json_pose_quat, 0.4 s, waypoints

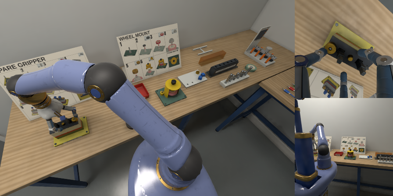R 381 455 100, 0 -1 -100, -22 98 -1, 78, tips 0 -51 147, 39 23 147, -39 22 147. Base. Head -14 54. Camera 15 133 666, 57 -14 -81, -24 -97 0
{"arm": {"position": [0.381, 0.455, 0.100], "rotation": [0.001, -0.111, 0.994, -0.005], "gripper": 0.078, "thumb": [0.000, -0.051, 0.147], "index": [0.039, 0.023, 0.147], "middle": [-0.039, 0.022, 0.147]}, "base": [0.000, 0.000, 0.000], "head": [-0.246, 0.943]}

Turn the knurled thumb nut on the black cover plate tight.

{"arm": {"position": [0.359, 0.458, 0.101], "rotation": [-0.006, -0.094, 0.996, -0.004], "gripper": 0.064, "thumb": [0.000, -0.034, 0.145]}, "base": [0.000, 0.000, -0.001]}
